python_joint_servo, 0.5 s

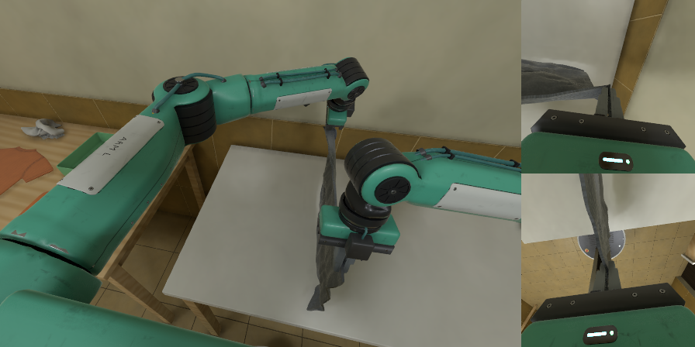R joints 80 33 -77 134 100 -100 99, 334 -95 1123, -19 0 -98, 4 -100 0, 3. L joints 92 -1 -93 57 70 -76 153, 781 -75 1126, 44 2 -90, 90 3 44, 3. Torso joints 751. Base. Head 12 46. Camera 136 15 1543, 68 14 -72, 20 -98 0
right.servo_j([1.398, 0.584, -1.338, 2.343, 1.754, -1.738, 1.735])
right.gripper.move(0.003)
left.servo_j([1.603, -0.015, -1.617, 0.992, 1.220, -1.329, 2.670])
left.gripper.move(0.003)
torso.move(0.751)
base.move(0.000, 0.000, 0.000)
head.move(0.202, 0.801)

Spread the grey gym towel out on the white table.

right.servo_j([1.397, 0.581, -1.339, 2.341, 1.752, -1.737, 1.737])
right.gripper.move(0.004)
left.servo_j([1.601, -0.013, -1.619, 0.995, 1.216, -1.326, 2.674])
left.gripper.move(0.004)
head.move(0.200, 0.801)
